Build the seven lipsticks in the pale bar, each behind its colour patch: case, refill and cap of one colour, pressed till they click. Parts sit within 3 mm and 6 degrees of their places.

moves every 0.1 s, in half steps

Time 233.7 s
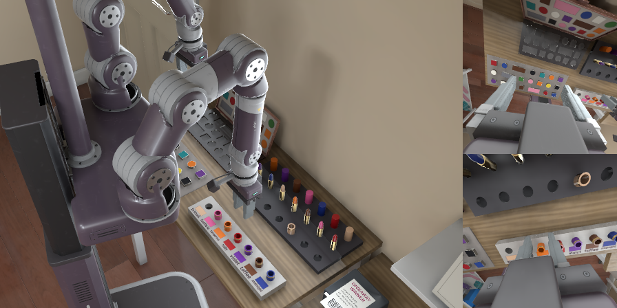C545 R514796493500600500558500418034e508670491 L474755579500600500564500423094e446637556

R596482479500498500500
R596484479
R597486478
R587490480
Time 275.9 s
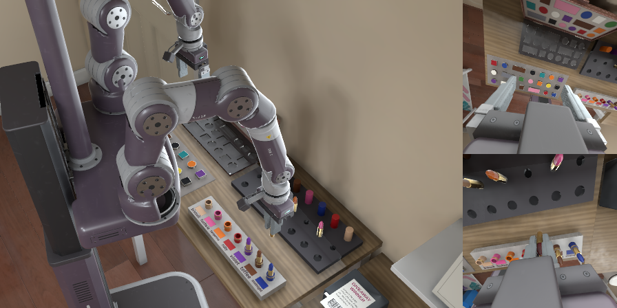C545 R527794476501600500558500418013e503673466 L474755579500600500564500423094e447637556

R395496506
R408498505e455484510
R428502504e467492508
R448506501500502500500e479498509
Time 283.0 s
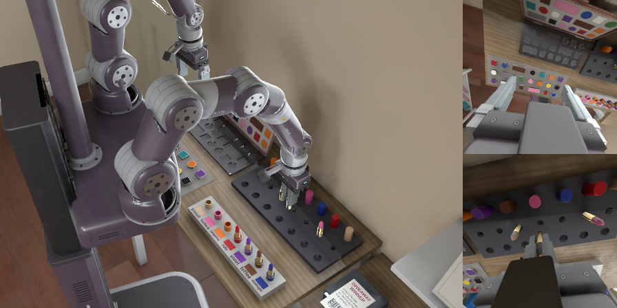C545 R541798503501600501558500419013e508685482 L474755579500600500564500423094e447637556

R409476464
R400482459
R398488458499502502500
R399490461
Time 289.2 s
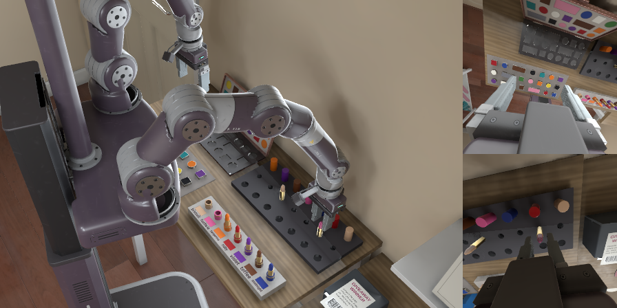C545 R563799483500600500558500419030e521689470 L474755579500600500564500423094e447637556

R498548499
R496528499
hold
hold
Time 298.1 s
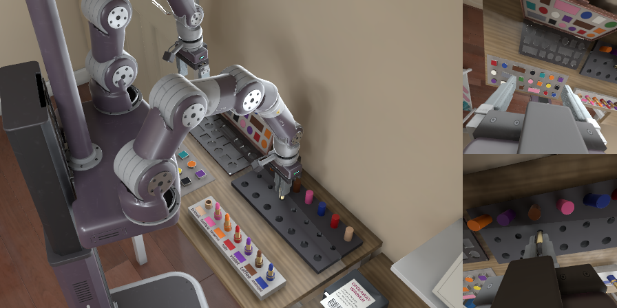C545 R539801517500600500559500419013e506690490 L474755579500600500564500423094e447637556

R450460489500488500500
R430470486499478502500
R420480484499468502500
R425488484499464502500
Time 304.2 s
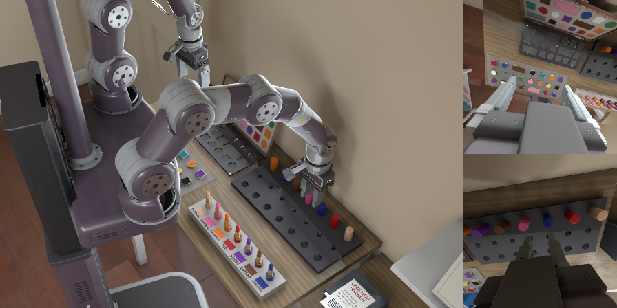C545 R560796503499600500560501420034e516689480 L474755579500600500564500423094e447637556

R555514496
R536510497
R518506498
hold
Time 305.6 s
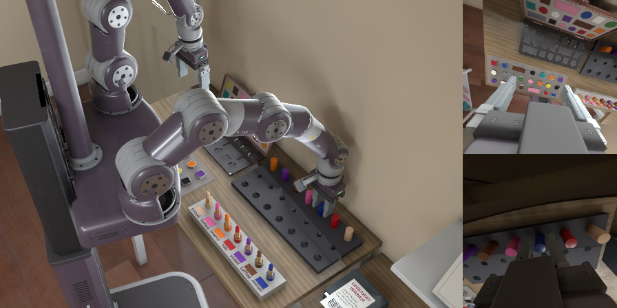C545 R567806503500600500559500419034e521702481 L474755579500600500564500423094e447637556

hold
R498498499501500498466
hold
hold
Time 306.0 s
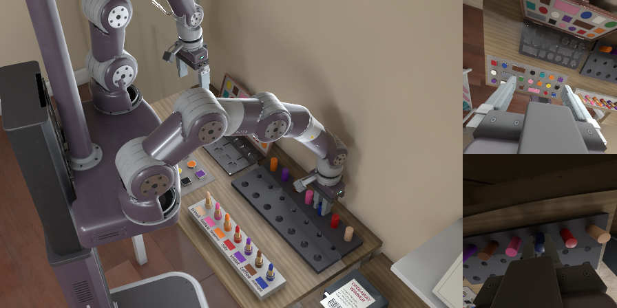C545 R567806503500600500559500419020e521701481 L474755579500600500564500423094e447637556

hold
R499490497
R499476497
R495460492
R486448480
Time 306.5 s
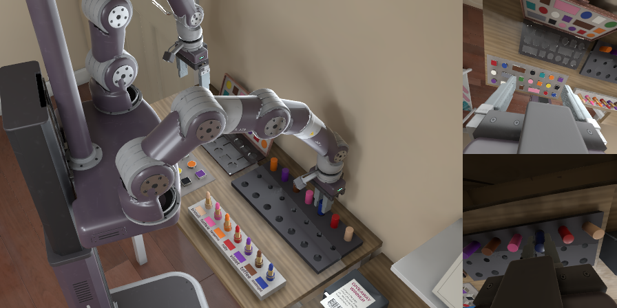C545 R566802502501600500559500419020e520697480 L474755579500600500564500423094e447637556

R471448459499502502500
R456456438e471440463
R446464423e464446456
R442468417e466446455 Le499502497
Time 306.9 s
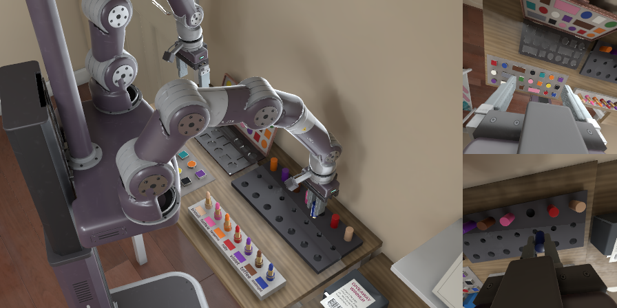C545 R558793491501600500558500419020e515685473 L474755579500600500564500423094e447637557

R440474417
R440476417
R440476417
R441478415499502502500
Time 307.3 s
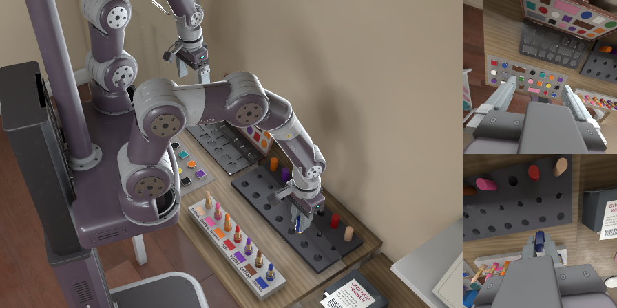C545 R546788473501600501558500419020e507674463 L474755579500600500564500423094e447637556

R441480415
R439482414
R442484422
R451488432
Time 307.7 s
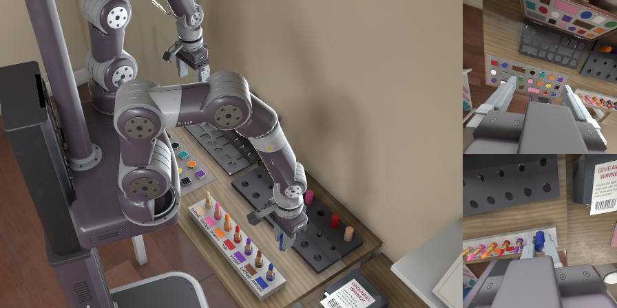C545 R534784456501600501557500418020e500667453 L474755579500600500564500423094e447637556

R461496446
R472502461
R482504476
hold
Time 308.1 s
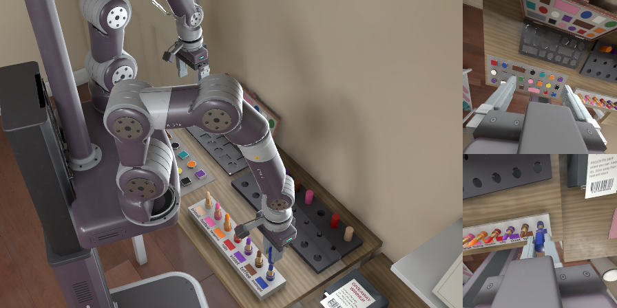C545 R528784448500600500557500418020e497665449 L474755579500600500564500423094e447637556

hold
hold
R498508499
R498518499
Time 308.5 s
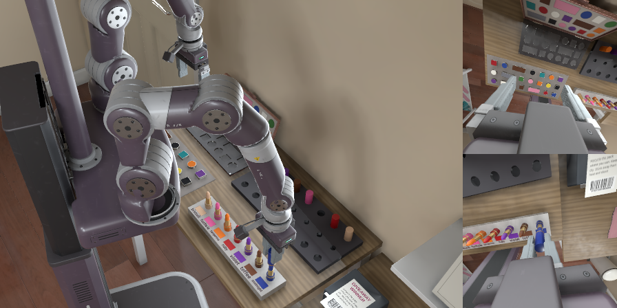C545 R528785447500600500557500418020e497666448 L474755579500600500564500423094e447637556

R500526500
R498528499
R498522499
R498514499
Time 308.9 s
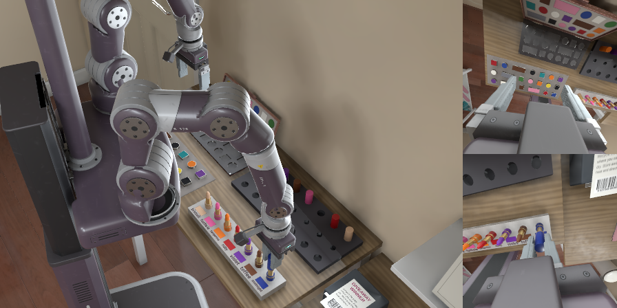C545 R528791447500600500557500418020e500670448 L474755579500600500564500423094e447637556

R498510499
R498508499
hold
hold
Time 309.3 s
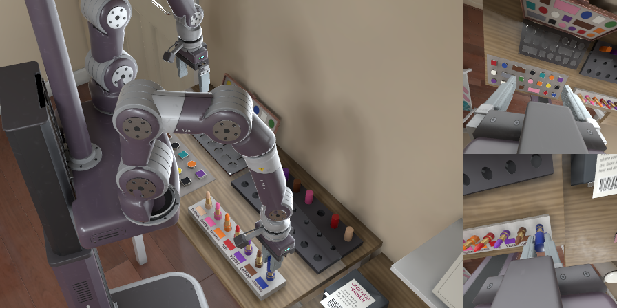C545 R528793447500600500557500418020e501671448 L474755579500600500564500423094e447637556

hold
R497514501
R499528502
R500536500
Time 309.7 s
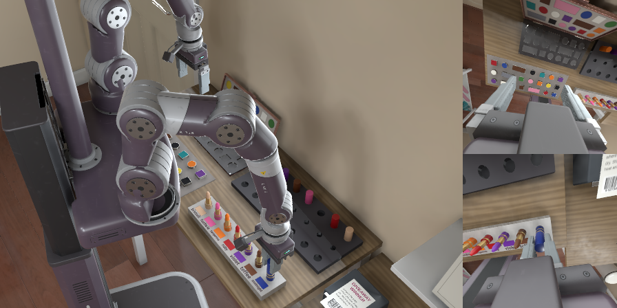C545 R528796448500600500557500418020e503674448 L474755579500600500564500423094e447637556

R500534500
R496524499
R494518498
R496504499
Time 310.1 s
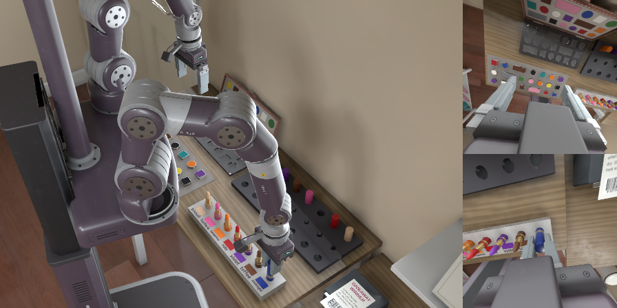C545 R528797448501600500557499418020e504676448 L473755579500600500564500423094e447637556

R496490499
R496488499
hold
hold
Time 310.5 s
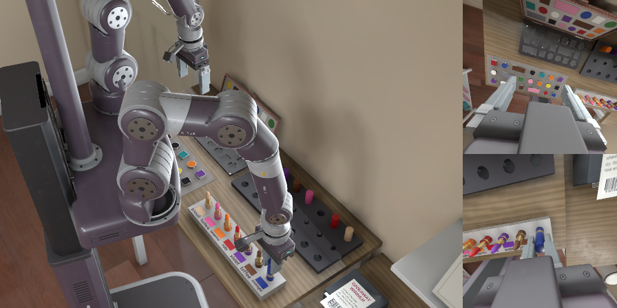C545 R528796448500600500557500418020e503674448 L474755579500600500564500423094e447637556

hold
hold
R496502499
R496506499
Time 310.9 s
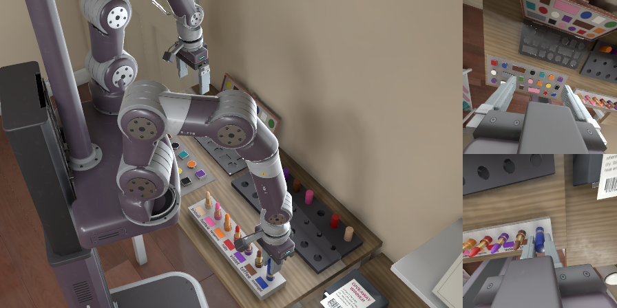C545 R528796448500600500557500418020e503674448 L474755579500600500564500423094e447637556

R496506499
hold
hold
hold
R496500499500500500514
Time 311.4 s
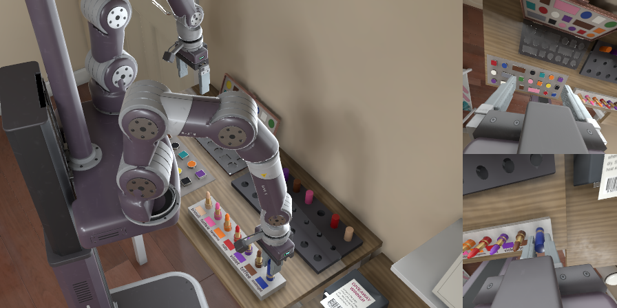C545 R528797448500600500557500418020e504675448 L474755579500600500564500423094e447637556

hold
hold
hold
R500484500
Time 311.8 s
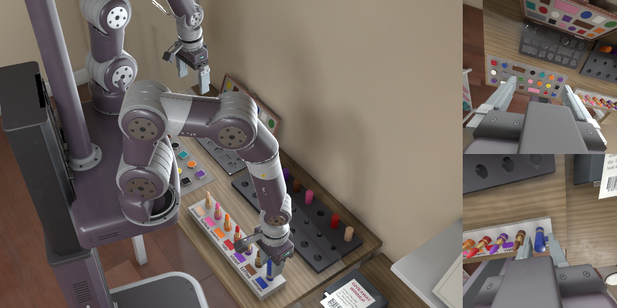C545 R528797448500600500557500418034e504675448 L474755579500600500564500423094e447637556

R500462500
R503446514
R510440536e472460523
R515452562e480472535
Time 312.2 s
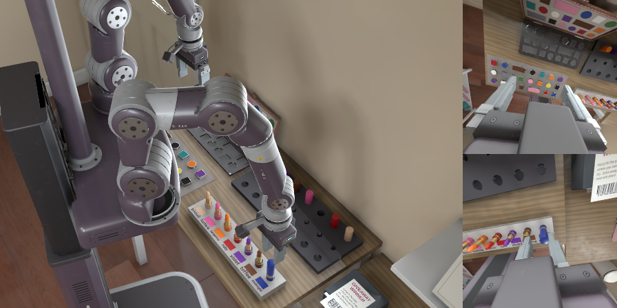C545 R530786452501600500557500418034e499668450 L474755579500600500564500423094e447637556

R524474582e497490546
R528494594e512508552
R529508597e516522553 Le500502500
R529514597
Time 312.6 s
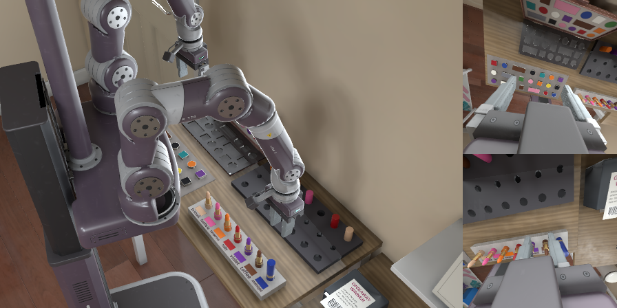C545 R536785472500600499557499418034e500668461 L474755579500600500564500423094e447637556

R526516598502498501500
R524518597
R525522596
R527524596
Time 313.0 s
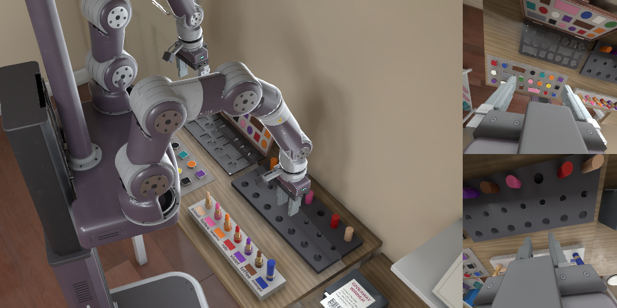C545 R541790492499600499558500419034e505675472 L474755579500600500564500423094e447637556

R527522596
R527522596501500498500
R527524596
R525524589
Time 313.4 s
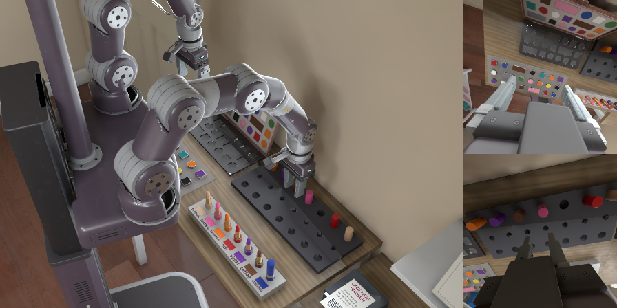C545 R547794512500600499558499419034e509685484 L474755579500600500564500423094e447637556

R520520576
R515516560
R512514541
R508512524
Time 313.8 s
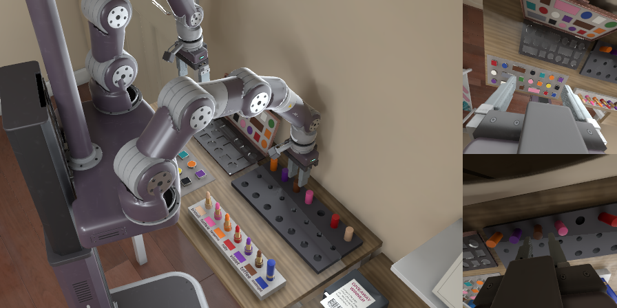C545 R550798524500600499558499419034e511693492 L474755579500600500564500423094e447637556

R503506510
R499500502
hold
hold
hold
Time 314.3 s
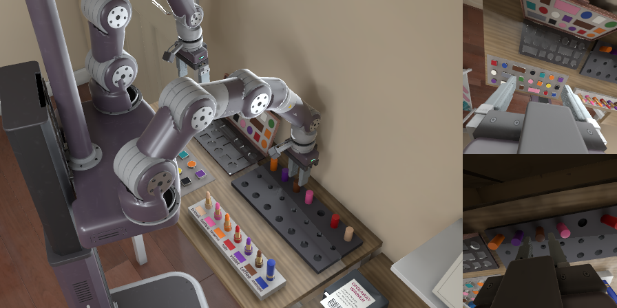C545 R551798525500600500558500419034e511695492 L474755579500600500564500423094e447637556

R498516499
R498532499
R499538497
R499532497
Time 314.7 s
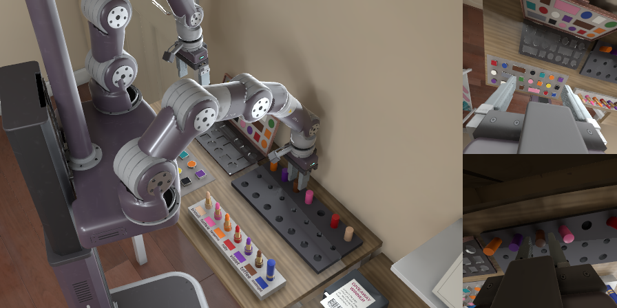C545 R551804525500600499558500419034e512699493 L474755579500600500564500423094e447637556

R499518497
hold
hold
hold
R498500499
